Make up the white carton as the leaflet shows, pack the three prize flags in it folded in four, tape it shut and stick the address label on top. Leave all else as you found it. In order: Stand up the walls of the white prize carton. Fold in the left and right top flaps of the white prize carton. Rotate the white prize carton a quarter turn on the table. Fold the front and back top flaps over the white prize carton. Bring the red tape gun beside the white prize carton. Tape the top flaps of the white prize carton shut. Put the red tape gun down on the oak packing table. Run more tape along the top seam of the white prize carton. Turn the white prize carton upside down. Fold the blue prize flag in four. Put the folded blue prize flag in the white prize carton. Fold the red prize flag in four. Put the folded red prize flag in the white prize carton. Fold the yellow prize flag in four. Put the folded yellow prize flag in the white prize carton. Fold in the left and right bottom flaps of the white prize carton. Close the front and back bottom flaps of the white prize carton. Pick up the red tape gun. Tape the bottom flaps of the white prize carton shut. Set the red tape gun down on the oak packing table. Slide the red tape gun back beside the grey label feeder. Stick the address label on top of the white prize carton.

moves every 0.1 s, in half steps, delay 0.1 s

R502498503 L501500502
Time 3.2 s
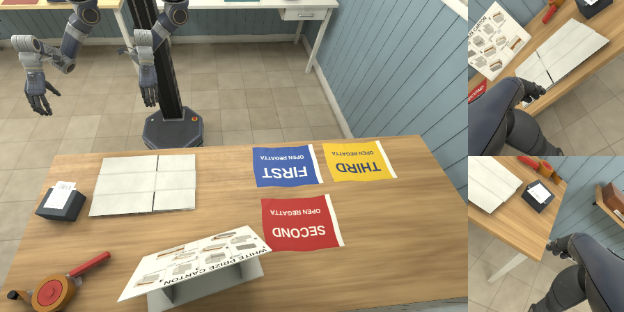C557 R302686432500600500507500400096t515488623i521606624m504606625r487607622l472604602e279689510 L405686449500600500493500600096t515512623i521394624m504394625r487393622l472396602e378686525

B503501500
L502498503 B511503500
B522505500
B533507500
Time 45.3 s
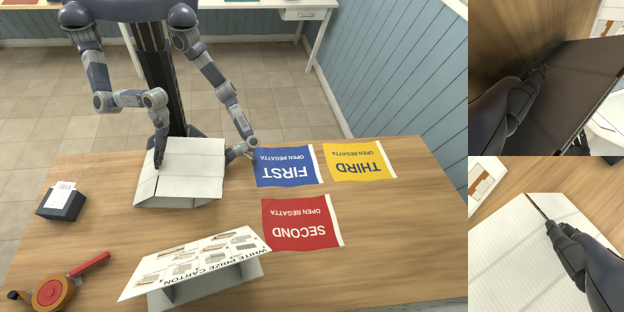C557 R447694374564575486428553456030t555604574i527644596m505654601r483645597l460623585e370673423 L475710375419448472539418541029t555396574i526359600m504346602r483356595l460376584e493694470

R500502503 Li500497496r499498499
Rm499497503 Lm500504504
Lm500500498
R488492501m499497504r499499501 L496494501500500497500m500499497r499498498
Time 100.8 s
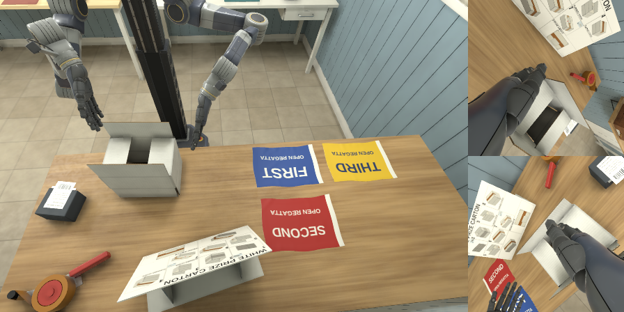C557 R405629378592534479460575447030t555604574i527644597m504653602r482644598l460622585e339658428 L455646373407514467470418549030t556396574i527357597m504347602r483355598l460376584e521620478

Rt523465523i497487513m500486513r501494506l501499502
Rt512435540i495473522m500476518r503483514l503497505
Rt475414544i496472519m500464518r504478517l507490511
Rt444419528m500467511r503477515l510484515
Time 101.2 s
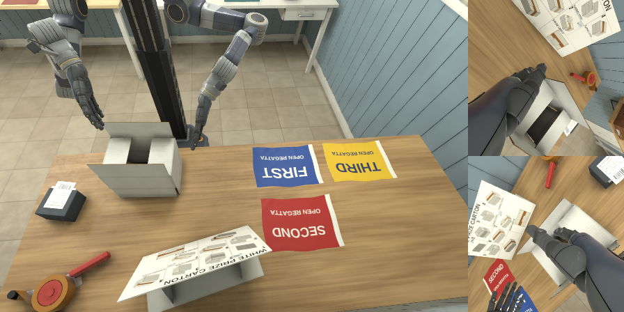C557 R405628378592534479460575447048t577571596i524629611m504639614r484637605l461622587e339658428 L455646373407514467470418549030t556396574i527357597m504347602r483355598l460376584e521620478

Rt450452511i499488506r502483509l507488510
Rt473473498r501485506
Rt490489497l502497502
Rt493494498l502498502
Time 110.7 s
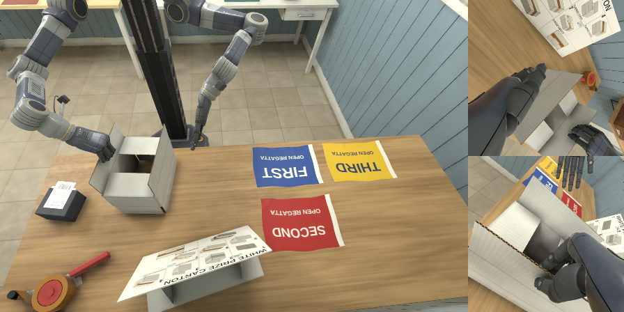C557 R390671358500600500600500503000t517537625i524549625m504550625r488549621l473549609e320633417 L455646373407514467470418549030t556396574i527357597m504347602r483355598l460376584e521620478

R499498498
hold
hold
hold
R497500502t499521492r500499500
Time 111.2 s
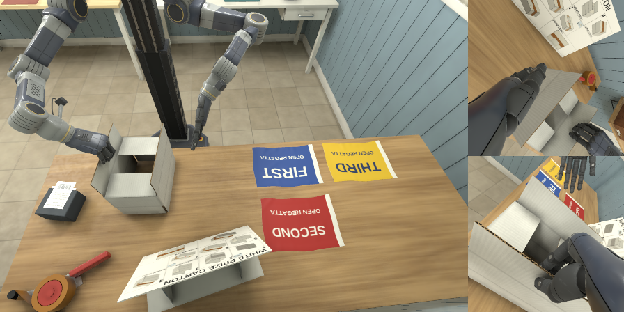C557 R390671358500600500600500506000t517537625i524549625m504550625r488549621l473549609e323632416 L455646373407514467470418549030t556396574i527357597m504347602r483355598l460376584e521620478

R498502504t500510497i498494498m500499500
Rt500499500i500501500m500501500r500501500
Rt500498500i500502501m500502500r500502500l500502500
Rt500498500i501503501m500503500r500503500l500504500
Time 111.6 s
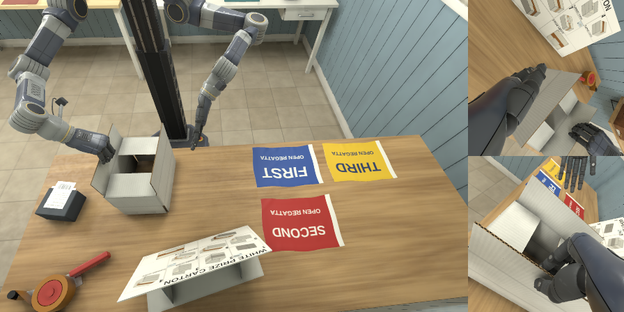C557 R390672358500600500600500506001t517534625i524550626m504551625r488550621l473549609e323632416 L455646373407514467470418549030t556396574i527357597m504347602r483355598l460376584e521620478

Rt500497500i501507502m500504500r500504500l500505500
Rt500492499i501516500m500511500r500511500l498514501
R498488501t499490499i499516499m500513500r500515500l499515500 L490498500
R498472501t499494499i498513499m500511500l500511500 L480500497500500503500
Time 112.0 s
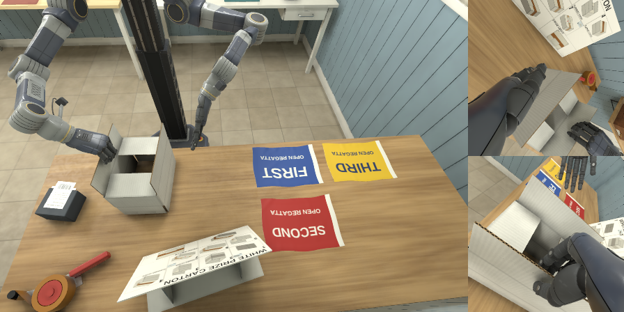C557 R390671358500600500600500506016t517529624i524560627m504559625r488558621l472560610e323632416 L455646373407514467470418549030t556396574i527357597m504347602r483355598l460376584e521620478

R497464502t499499500i497505499l501507499 L474502495
R498464504 L474504495500500503500
R491468502501500494500i499499500e492482496 L474502495500500503500
R481474502500500487500t500503500i499498500m500499500r500499500l500499500e482496503 L474502495500500503500
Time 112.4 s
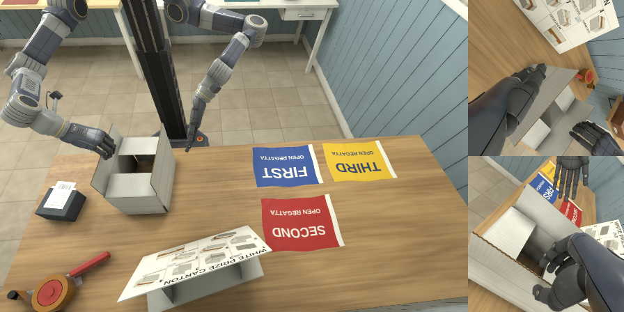C557 R390664358501600500600499506027t515525624i521568625m504567625r488567622l472569609e322630415 L449647372406512467472417549030t556396574i527357597m504347602r483355598l460376584e520621475

R468486501501500482500t500504499m499500500 L475502494500500503500
R462498504503500475500t500501500l500499500 L472504493500500503500
R461506502503500470500t500501500i500499500r500497500l500498500 L474504495500500503500
R466512501501500469500t500507499i500495499m500498500r500496500l500496500 L474502495500500503500
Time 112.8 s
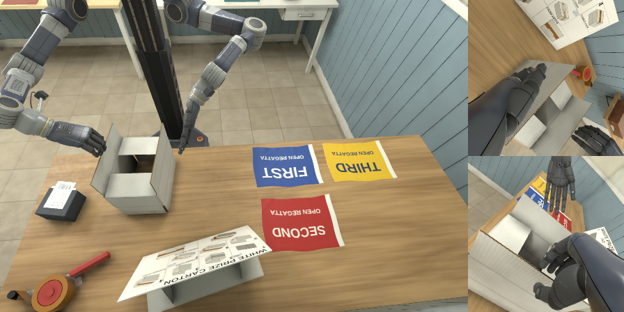C557 R384662358517599501598483506024t515528624i521566625m503567625r488566621l472568609e317632418 L444648370406510467474417549030t556396574i527357597m504347602r483355598l460376584e519622472

R475520504503500470500t500503500i500495500m501496500 L475502494500500503500
R485528504503500470500t499503500i500496500r500496500l500496500 L475502494500500503500e494498479
R491534502501500472500t499501501i500497500m500496500 L475502494500500503500e494498479
R496536501501500472500m500496500 L476504495500500503500e493502480
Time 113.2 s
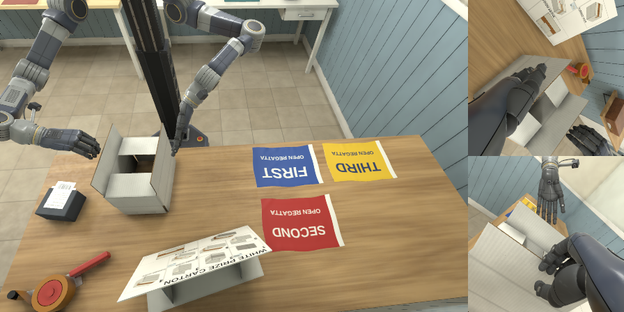C557 R381667358539592502592461506015t515532624i521561625m504563625r488561622l472563609e314641423 L438648368406508467476416549030t556396574i527357597m504347602r483355598l460376584e518622468

R497526502501500479500t501503499i500498499m500499500 L483502498500500503500e495502486
Rt501500500i501500500 L493500500
Rt501504499i500499500m500499500
Rt501511497i500496499m500497499
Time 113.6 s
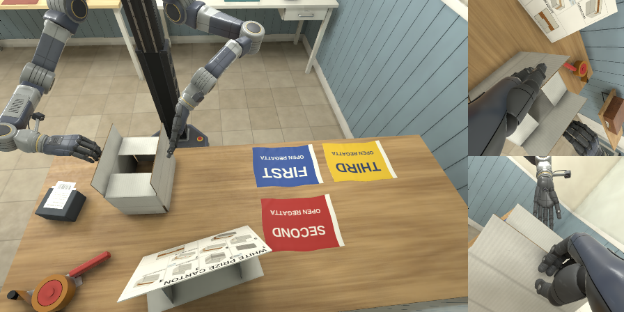C557 R380671358550586503586450506012t516534624i521559625m504562625r488560621l472562609e316646425 L435649367406506467477416549030t556396574i527357597m504347602r483355598l460376584e517622465

Rt501518494i499491497m500495498
Rt499496502i500502501m500500501
Rt499490503
L500498500
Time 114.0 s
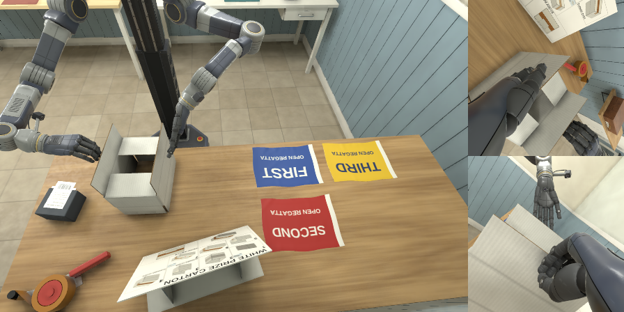C557 R381671358550587503586450506002t515541623i521557625m504559625r488560621l472562609e316646425 L436649367406506467477416549030t556396574i527357597m504347602r483355598l460376584e517622465

Ri500501500
L500498503
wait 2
R505508504 L477500503
R511516504 L457500500
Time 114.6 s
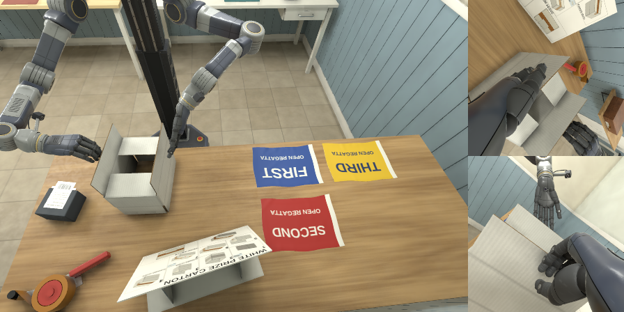C557 R381671358550587503586450506011t515534624i521559625m504560626r488560621l472562609e316646425 L436649367406506467477416549030t556396574i527357597m504347602r483355598l460376584e517622465

R515508503501500504500 L460498498503500500500
R521498504499500508500 L470496497
R526494505497500510500 L475496497503500500500
R529496505500500510500m500501500 L473498498503502500500
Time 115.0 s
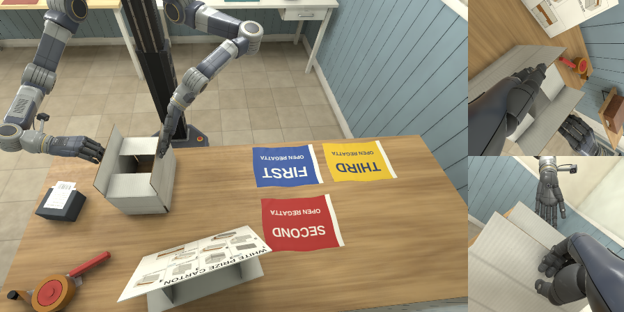C557 R384673358547588503588453506010t515534624i521559625m504558625r488560621l472562609e317647425 L428649366406507467477415548030t556396574i527357597m504347602r483354596l460376584e515619460

R529500505500498510500 L470500497504502502500
R529502505499498508500m499505501e509488488 L468502497504502502500r499503504e485494474
R530506507499500508500m499507502r499500500 L468506497504504502500m500502502e484500472
R529508505498500511500m499509503 L466510498505504504500m499502503r498505506e482510473
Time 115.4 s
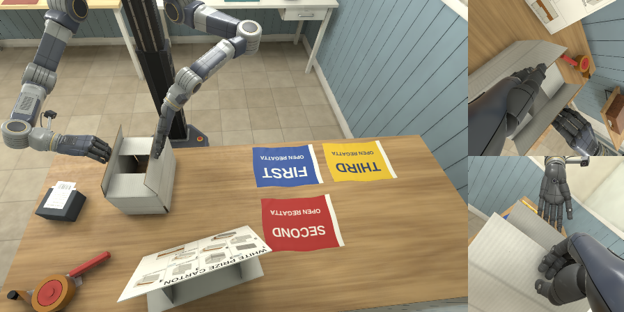C557 R390673358540592503592460506008t515534624i521559625m504554622r488560621l472562609e319644423 L423649365406509468476414545030t556396574i527357597m505345600r483352594l460376584e513616454

R529510505498498511500m500510504 L467514500505504506500e485512477
R529512505500498510500m500511504 L469516499505504506500m498502503r498505506e487514480
R526514505500500510500m500510504 L470518497m498502502r497506507e484520479
R524518505499500508500i501503501m500509503 L472520499505502506500m498501501e484528482
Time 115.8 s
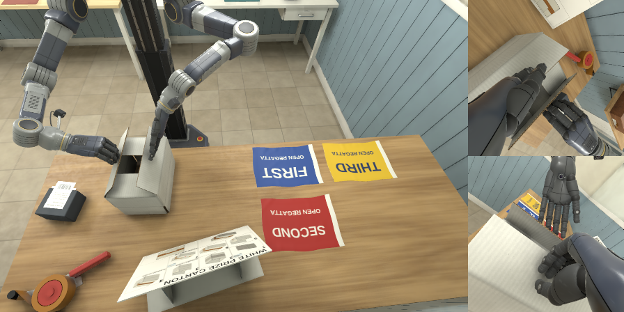C557 R395675359533594502594467506009t515534624i521558624m504557624r487560621l472562609e321643421 L418651364405510470477413543030t556396574i527357597m505346602r484353595l460376584e510615450

R524522505497498510500i501504502m500509504 L474522499505502506500m499501501e486526485
R521524504498498511500 L476524498505504506500m499500500r496506506
R516522505500500510500i500505502m499508503 L479524499505504506500m500499499r496506506
R514520505500500510500m499508503 L483520501503502508500m501499499r496507507
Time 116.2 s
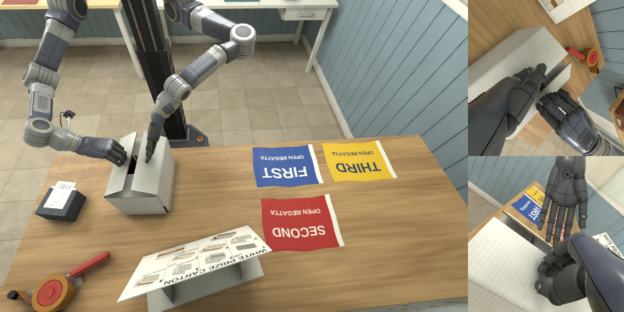C557 R399679359526597501596474507010t515534624i521557625m504560625r487560621l472562609e324642420 L414656363405512471477412540029t556396574i527357597m503348603r484353595l460376584e508616447

Ri500505501 L487512503
Ri500505501 L492506503502502506500r495504504
Rm500505502 Lm499500500r497501501
Lr497499500
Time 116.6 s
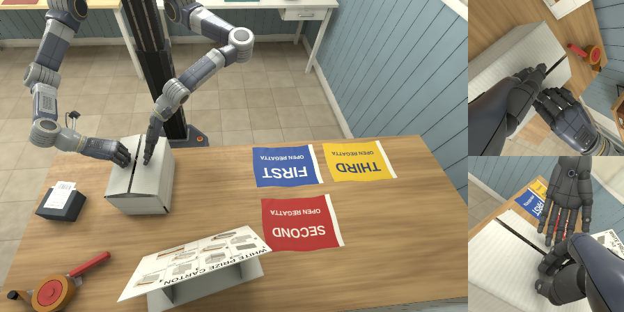C557 R400681359522598501597478507012t515534624i521560626m504562626r487560621l472562609e326642419 L413658363405511472478411539030t556396574i527357597m505346602r482360602l460376584e507619446

R501506502m500504502 Lr498499499
R502510503500500503500m500503502 L494508502502500503500r498498498
R504512502499500506500 L494512499505502504500r498498497
R504514502501500504500i500501500m500502501 L494514499r501496495
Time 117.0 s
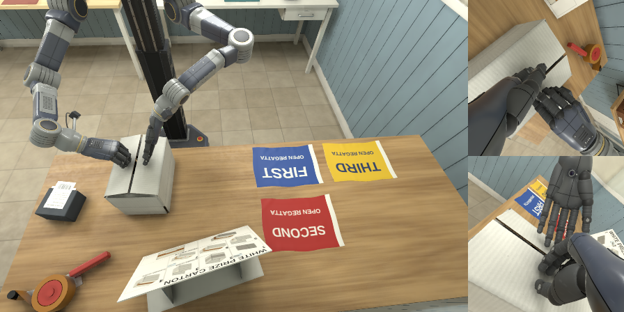C557 R400682359521598501597479507013t515534624i521561626m504562626r487560621l472562609e326642419 L412658363405511472479410539030t556396574i527357597m506346601r480360604l460376584e506619445

R502516503 L494516502m497501500r502495494
R502518503m500502501 L494516502r502495494
R498498501i500498500 L498496501500500500500m496501501
Rm500497499 L498492501501500502500
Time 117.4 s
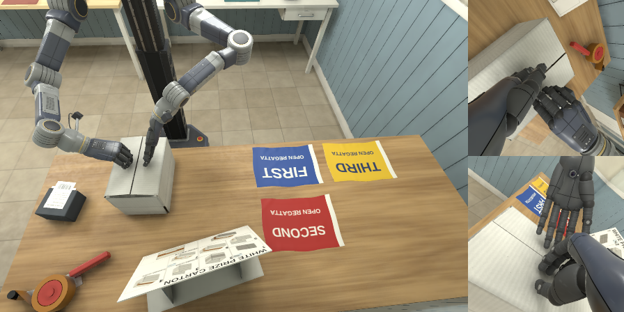C557 R401683359519598501598481507014t515534624i521562626m504564627r487560621l472562609e327642419 L412660362404511473479410538030t556396574i527357597m506347602r482359602l460376584e506621445

Rm500496498
hold
Ri500500499
Lm496499498
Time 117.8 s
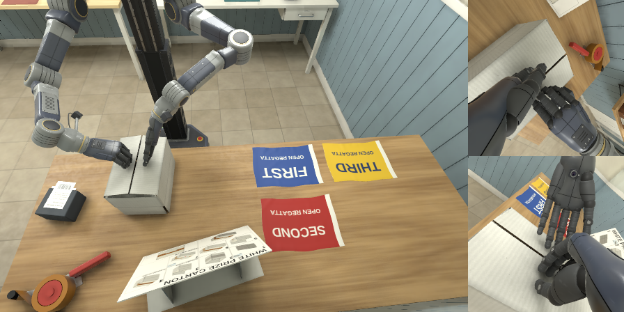C557 R401682359519598501598481507011t515534624i521560626m504560625r487560621l472562609e327642419 L412659362404511473479410538029t556396574i527357597m505348603r482358602l460376584e506620445

R497506502 L496504505501502504500
R497510502 L495508506
R497516502501502502500t500503499i500499500 L495512506502502506500m496499499
R498520504t501508498i500496499m500498499 L494514505
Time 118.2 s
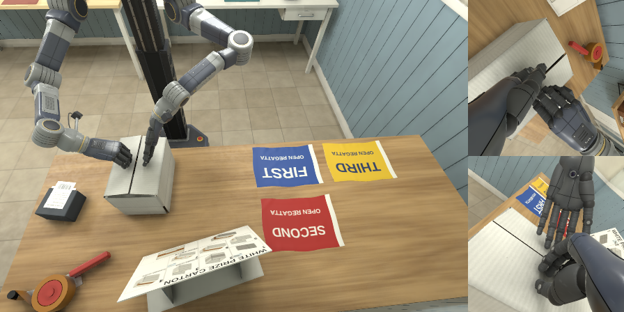C557 R401683359519598501598481507010t515535624i521560625m504559625r487560621l472562609e327642419 L412659362404510473480410538029t556396574i527357597m506347602r482358602l460376584e506621445

R500520503t501512496i500494498m500497499 L494514505m495499499
R501518502t502510497 L494512505m495501501
R502514503t500492503i500503502m500502501 L495510504m495501501
Rt500487505i500504502 Lm494501501
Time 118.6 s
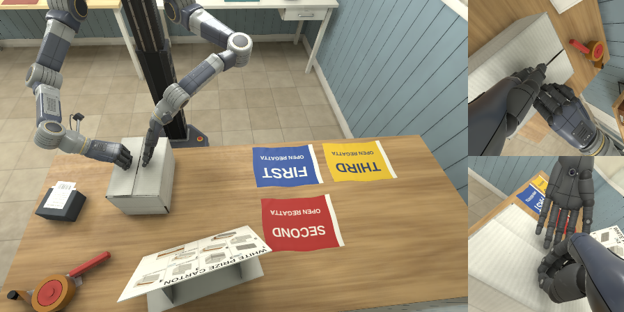C557 R401685359519598501598481506000t515545621i521556624m504556624r487560621l472562609e327642419 L411661363404509473481409538029t556396574i527357597m505347602r482358602l460376584e506623445

Rt500485504 Lm495500501
R497510502t500486503
Rt500487503 Lm495497497r500496495
Rt500487503 Lm495496495r500496494
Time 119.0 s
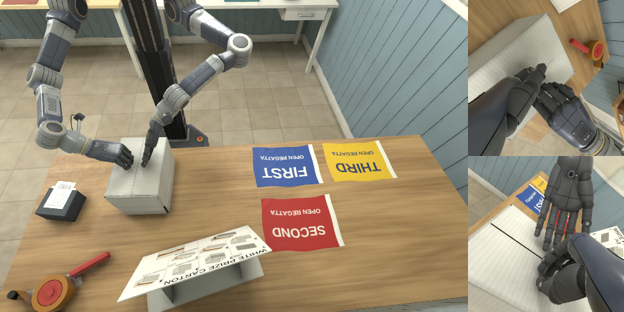C557 R402685359519598501598481506007t515538623i521559625m504560625r487560621l472562609e327643419 L411661363404508474482409538028t556396574i527357597m504349606r483358602l460376584e505624445

Rt500487503 Lm495494493r499496494
Rt500486503 Lm496494492r499496493
Lr500500498
Rt500485503 Lm496496495r500501500
Lr500496495
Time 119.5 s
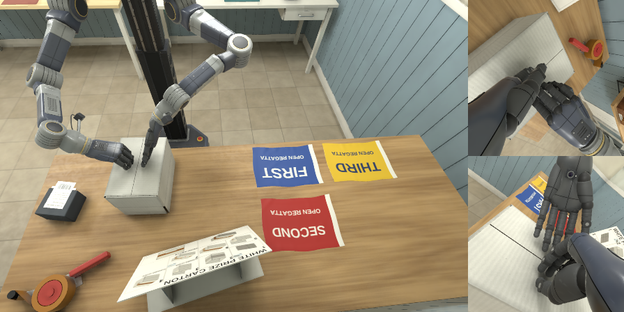C557 R402684359519598501598481506008t515537624i521559625m504560625r487560621l472562609e328642419 L411661363404507474483409538029t556396574i527357597m504348604r483358602l460376584e505624446

Rt499485503 Lm497496494r499495494
Rt499485503 Lr500496496
Rt499484503
Lm498495493r499498497
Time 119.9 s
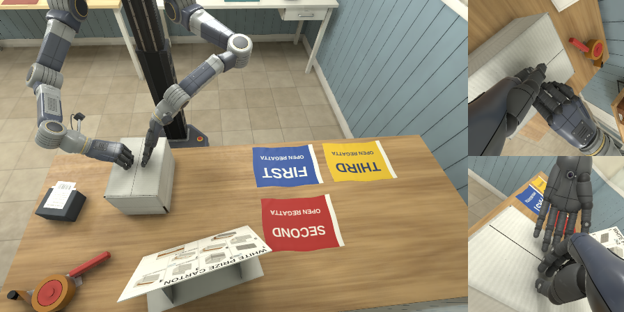C557 R402684359519598501598481506009t515535624i521559625m504560625r487560621l472562609e328642419 L411661363404507474483409538029t556396574i527357597m503348605r483357600l460376584e505625446

hold
R491508502 L503498500m498495492r499498496
R488498501 L506486501m499494491
R486486501 L511476502m499494491r499497496
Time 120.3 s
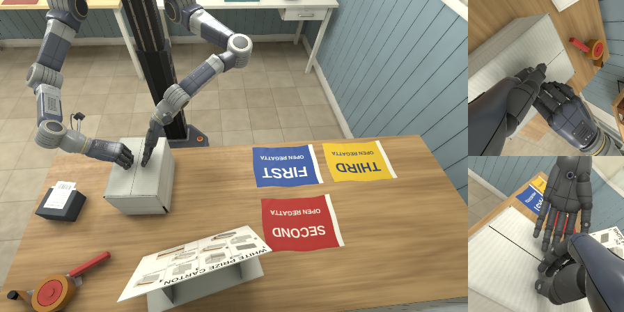C557 R402684359519598501598481506011t515533625i521559625m504560625r487560621l472562609e327642419 L411661363404507474483409538029t556396574i527357597m503349605r483357599l460376584e505624446

R481476502 L514472502m500494490
R474468502498500501500t500494501 L518470504m500494490r499497497
R467458500500500503500t501507499 L525464506m500494489e511482512
R456452498499500506500t501512498 L536462508m501496493
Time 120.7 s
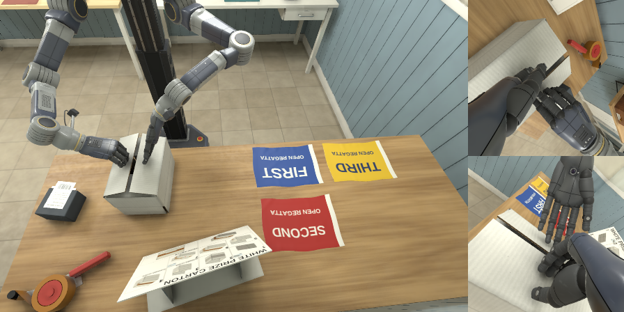C557 R398679359518598501598482506024t514521627i521559625m504560625r487560621l472562609e325641419 L414655363404508474482409537031t556396574i527357597m503345600r482354596l460376584e507621447

R447450500500500507500t500511498 L546462508497498500500m502500499r500501501
R456462501499500506500 L535472506m502501501r500502503
R478482501 L514488505m501500500
Lm500499498
